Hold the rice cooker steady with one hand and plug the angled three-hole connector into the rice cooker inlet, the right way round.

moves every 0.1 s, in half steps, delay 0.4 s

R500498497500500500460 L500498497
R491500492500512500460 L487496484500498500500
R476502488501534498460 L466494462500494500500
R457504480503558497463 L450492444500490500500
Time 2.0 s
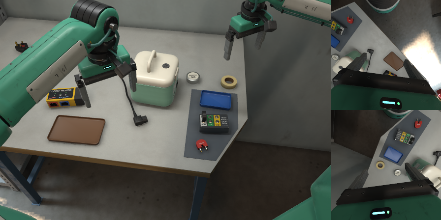C550 R559641429500600499411500454110e645599393 L464631371500600499412500453110e420587289

R440504472505578497500 L444490439500490500500
R434508470505590497500e439486512 L460492454500492500500
R433510471505592497500e436482509 L484496479
R436512474506592499500e434484508
R436514474506594499500e432488507 L503500500500500500500
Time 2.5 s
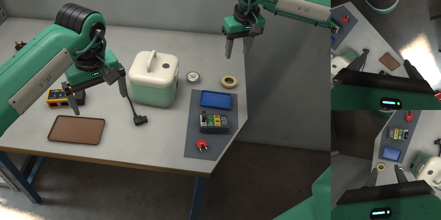C550 R553642426502600500402502482050e641598394 L456630363500600499414500449110e416588282

R437514472508594499500e431490506
R436514471508592499500e431490503 L500498497
R436518471510594500500e430492500
R436520474510594500500e427494497
R438520478510592500500e426496496
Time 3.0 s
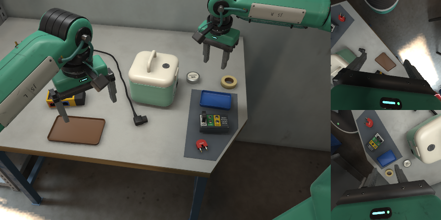C550 R536645419506600502421503562050e625594396 L453629359500600499415500447110e414589276

R438522478512592502500e424500495
R440526479512592502500e427500492
R440528479514594501500
R440530479514594501500
R441532480516592503500
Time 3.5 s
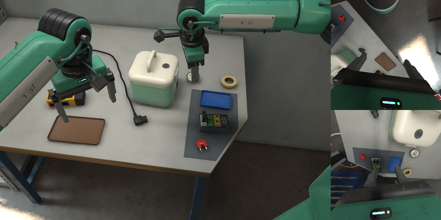C550 R519651413510599504493496600050e607591396 L452629359500600500415500447110e414589276

R443534482516592503500
R443536485516592503500
R443538485517592504500
R443540485519592505500
R443542485519592505500
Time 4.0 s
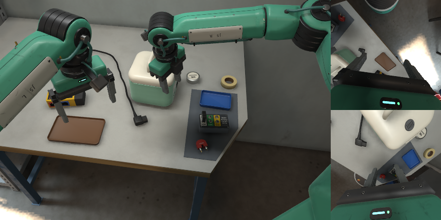C550 R502659408515599507570485570050e588591393 L452629359500600500415500447110e413589276

R443544487519592505500
R445546489520592504500
R448546488522590505500
R446546487523590506500
R445548489523590506500
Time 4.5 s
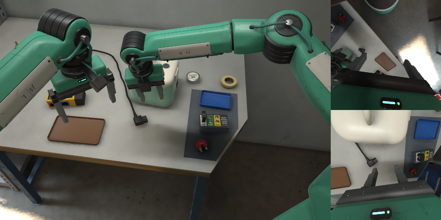C550 R486670404518598508598482492050e569596387 L452629359500600500415500447110e413589276

R454542491519578505500
R465532492516562505500
R481518495510538503500
hold
hold
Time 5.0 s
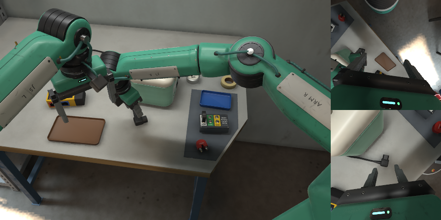C550 R471683401523597510561494421050e550606376 L452629359500600500415500447110e414589276

hold
hold
hold
hold
R507496498 L505496497
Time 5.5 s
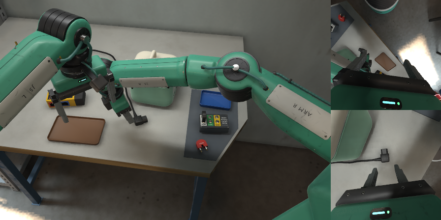C550 R467687401524597510541500409050e542612370 L452629359500600500415500447110e414589276

hold
hold
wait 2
R504512498502502501492
R506528499
R507536501
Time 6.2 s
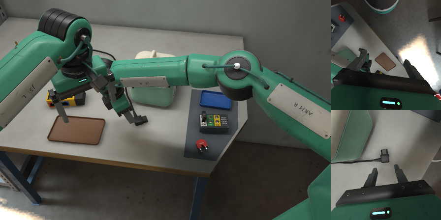C550 R468686401524597510541500409050e543612371 L453629359500600500415500447110e414589276

R506536502
R507536501500502500500
R507534501
R513522503
R519512505e506502508
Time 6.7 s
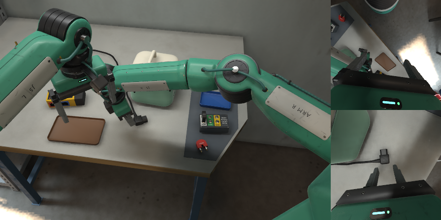C550 R468692401524597511540500409042e543615371 L453629359500600500415500447110e414589276

R516502505
R508498499500500500460
R504498498500500500460
R504498498502500501461
R503498500
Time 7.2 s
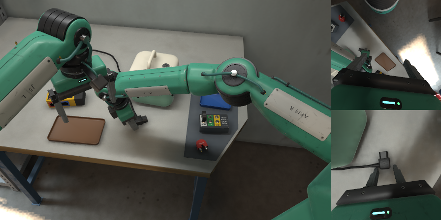C550 R471699402524597511540500408042e544618372 L453629359500600500415500447110e414588276

R503498500500500500500
hold
R504496498
R503482500
R507466501500496500500
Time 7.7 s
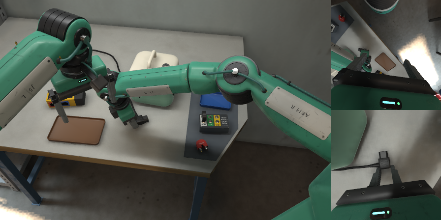C550 R471699402524597511540501408029e544618372 L453629358500600500415500447110e413588276

R529452487500476500500
R552448470500454500500 L506498502500498500460
R570448464500440500500 L515502523504482498460
R577454465498434499500 L523508547508462494460
R580462475498434499500 L533514576512442489466
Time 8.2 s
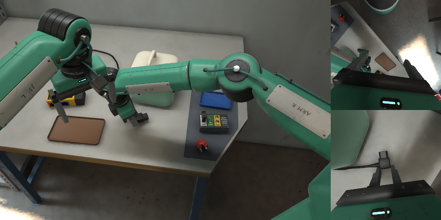C550 R473694401523596512546500411029e547612375 L452629359500600500415500447110e413588276

R581466483498434499500 L538518596514426486500e529500557
R585470494498432499500e594454530 L543520605514418483500e533502563
R586474503498432499500 L546518605512418479500e535506565
R584478514500434500500 L546518605513418475500
R582484523500434500500 L543520605511418473500
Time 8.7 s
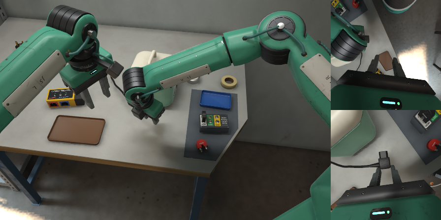C550 R490684395514596522584501445029e566595385 L457631370505600506436508423040e416589281

R579490533500434497500 L543520605508420471500
R575494541500432497500 L544520608508420468500
R569502546500434500500e602514514 L543518605508422465500
R564506552500434500500e598522510 L542518604506422461500
R556512558500434500500e586530508 L542518604503424458500
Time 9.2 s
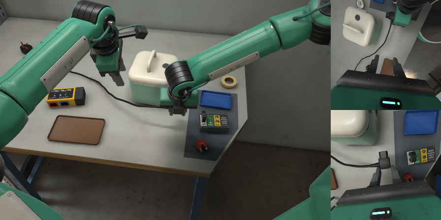C550 R511678398499597526600500503029e593586392 L468637398514596523508522403040e424590297

R548516565500432500500e575538507 L542518604501426457500
R538522570500432500500e559544507 L542518604501426454500
R530526574502434501500e538550508 L540516600498430455500
R519528572502440501500 L531512582499444460500
R511528569503446500500 L523510557501458470500
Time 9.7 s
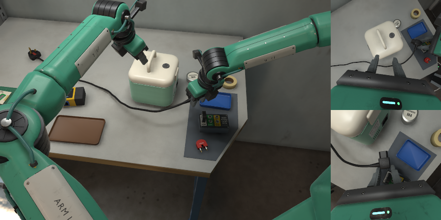C550 R527680412485597520580500560029e619590396 L479642426524589539574510434040e436596314

R501526562503454500500 L510502529503478484500
R493524559501458498500 L502498507502492494500
R492522548500468500500
R495516535502476501500
R499506517
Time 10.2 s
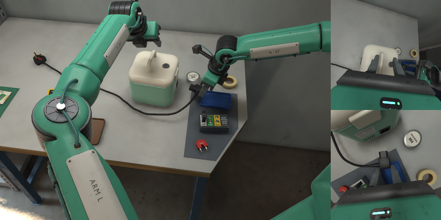C550 R533688431476597510538500592029e630601397 L487647448529581552595480478040e451603327

R500500503
hold
R498496496500498500500
hold
hold
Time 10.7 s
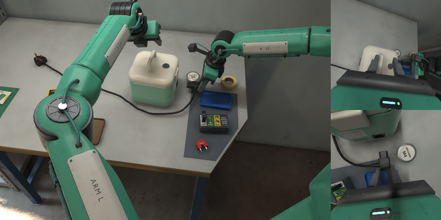C550 R532693441474596505518500598029e626610399 L487647448529580552595479479040e452604327

hold
L501498496
R498496496
R495496496 L499498494
hold
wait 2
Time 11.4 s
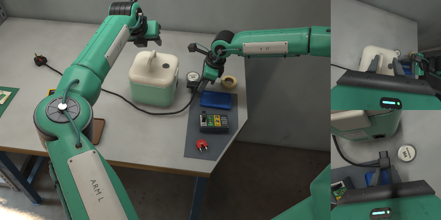C550 R532693441474596505517500598029e626610399 L487647448529580552595479479040e452604327

L493530499500500500490
L490562502
R500498497 L499574507
L509564508500500500492
L513546506
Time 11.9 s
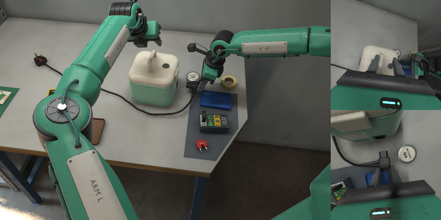C550 R531692441474596505517500598029e625610399 L487647448529580553595479479039e452604327

L509528502
L503512497
R497498497 L501508496500500500478
R487500500500500497500
R477500499
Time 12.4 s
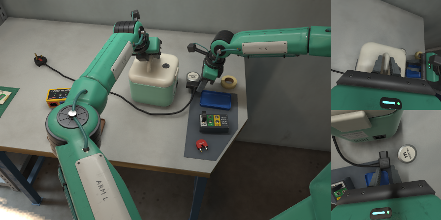C550 R531693441474596505517500598029e626610399 L488663451529580552595479479022e454613330

R471498497
R473498499
R481498498 L502514494
L502520491496504499500
L502526488
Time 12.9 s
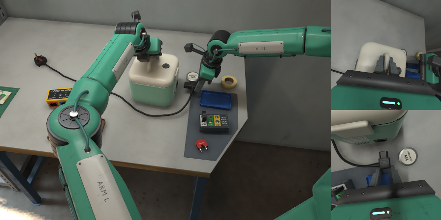C550 R528693441475597505518500598029e623610399 L488663451528580553596480480015e454613330

L503532487491504498500
L501538486
L503544484488504498500
R500500500
hold
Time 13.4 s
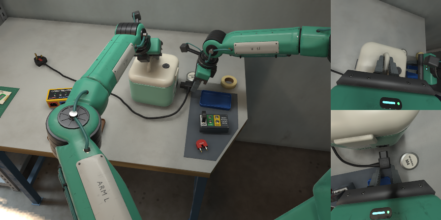C550 R525692441475597505518500598029e619610400 L488663450527580554596481480015e454613330

hold
hold
hold
hold
R496498499
R494500501
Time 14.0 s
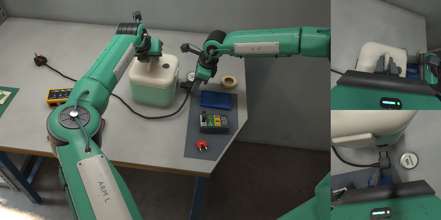C550 R526693441475597505518500598029e619611400 L488663450526580553596482479015e454613330

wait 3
R489498501
R482498503
R483498502
R490498500
R493498499
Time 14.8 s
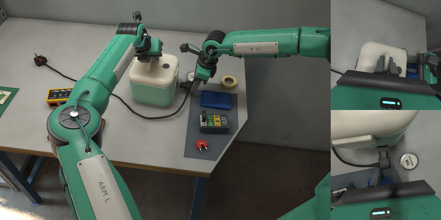C550 R525693441475597505518500598029e619611400 L488663450526580553596482479015e454613330

R492498501
R489500501
R487500503
hold
R492498501503500500500
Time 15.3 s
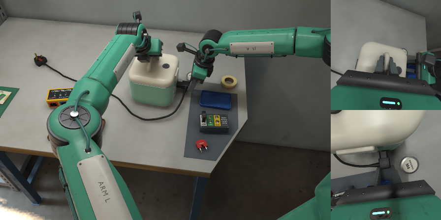C550 R522693442475597505517500598029e616611400 L488663450526580553596482479015e454613330

hold
hold
R486498501500500503500 L504544485
R477494502502500504500 L508546484
R469492503503500505500 L513546484488504496500
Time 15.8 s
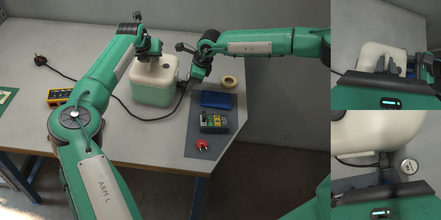C550 R521693442476597505517499598029e614611400 L488663450526580553596482479014e454613330

R465488502504500508500 L517548483488506493500
R462486502 L522548482
R456484503504498511500 L525548482
R459484503 L528548482486508491500
hold
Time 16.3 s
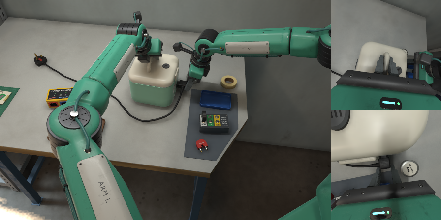C550 R520693442476597505518500598029e612612400 L488663450526580554596483479014e454613330

R469484500
hold
L528546484
R477490499504500508500 L521544486488506493500
R488494498502500504500 L511542486
R496498499502500501500e494498501 L507538488491504492500
R501502498500500500500e494496501 L500534490491502492500
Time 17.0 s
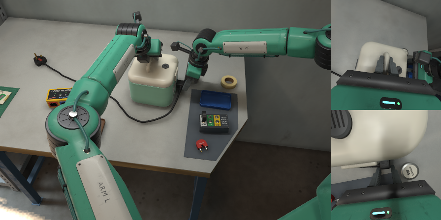C550 R518692443475597505517500598029e610612400 L487664450525581554596483480014e454613329

R503504500e497500500 L499532492
R503502500500500497500e494506501
Re496504499
hold
hold
R501502498501500498515 L499526492494502492500
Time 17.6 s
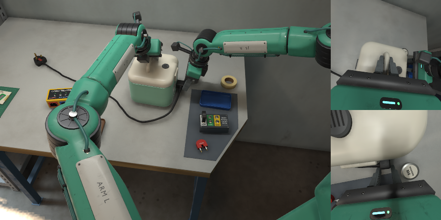C550 R518693443475597505517500598029e611611400 L487664450526581553596483479014e454613329

R498500499 L501518493
R496498499 L501512493496502492500
R498494499500500500500 L502506494496502492512e506510505
R516482493 L502504494
R537462489500500500506 L495506496498500493500
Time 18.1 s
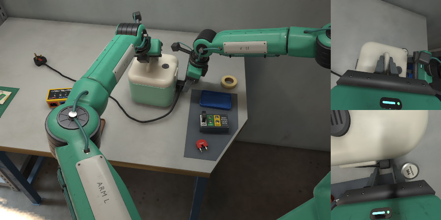C550 R518693443475597505517499598044e611611400 L487664450526581553596483479014e454613329

R556442481
R570428474 L495506496500500497505
R575422471 L494498495498500499500
R571424473 L489484491497500500511
R546450481 L482458488
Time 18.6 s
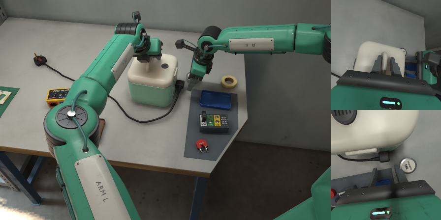C550 R523688441475597505517499598050e615609400 L488663450528580553596480479025e453612329

R517480488 L481434485
L485420483
L485414483
L490408484
R500498497 L494412485
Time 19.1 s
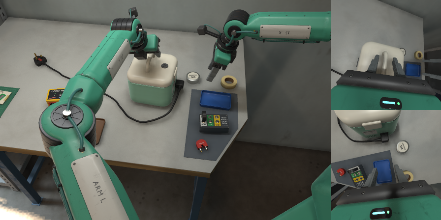C550 R538671436475597505517499598050e635599396 L485657449529580552596479479040e452610328

L496440489
hold
R498500499 L498500496
hold
hold
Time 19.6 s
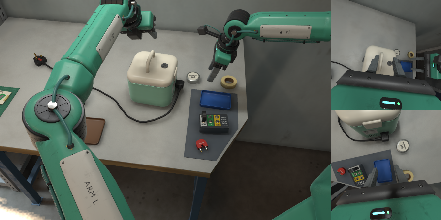C550 R538671436475597505517499598050e636599396 L483636445529580552596479479040e450599325

hold
R501496496 L498498496
hold
R501498496
L498498496
hold
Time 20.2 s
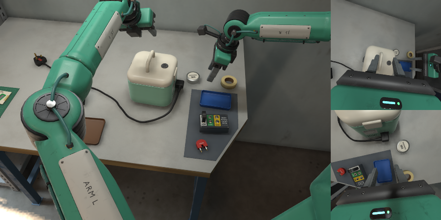C550 R538671436475597505517499598050e636599396 L483635445529580552596479479040e450598325

hold
hold
hold
hold
hold
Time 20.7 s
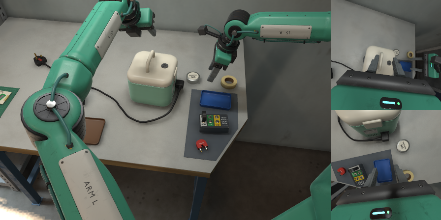C550 R539671436475597505517499598050e636599396 L483635445529580552596479479040e450598325

hold
hold
hold
hold
hold
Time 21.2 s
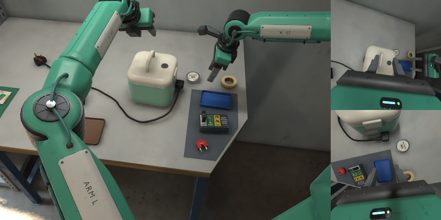C550 R539671436475597505517499598050e636599396 L482635445529580552596479479040e450598325

done
